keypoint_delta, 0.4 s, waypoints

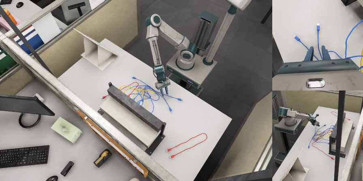R 181 1351 704, 24 85 -48, -90 0 -44, 28. Base. Camera 1431, -3 88 48, 100 4 0

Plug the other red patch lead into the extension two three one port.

R510466485495500497493500502 B500500500
